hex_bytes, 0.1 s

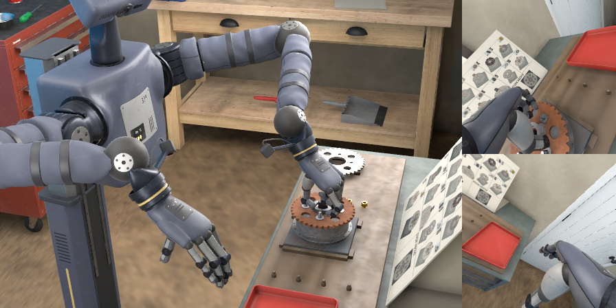R -88 721 933, 0 100 0, 91 0 -42, 96, tips 15 -12 123, 21 106 124, 4 106 125, -13 107 122, -28 104 102. L 173 866 1296, 0 100 0, -72 0 70, 18, tips 17 -24 106, 17 -70 108, 6 -43 74, -10 -40 66, -21 -39 59. Base. Camera 1826, -2 48 88, 100 4 0

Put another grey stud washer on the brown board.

8008008008008008000008008008008008008008008008008008008008008008007FF80083F800800800D03800800800800800800800800800800800800800800800800800800
